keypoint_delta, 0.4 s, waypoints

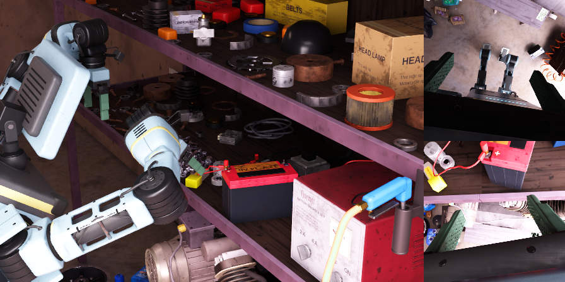R -71 789 1736, 50 76 42, 65 -1 -76, 90. L -319 648 1795, 0 100 -1, 50 -1 -86, 110. Camera 977, 0 38 92, 100 1 0

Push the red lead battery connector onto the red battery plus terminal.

done
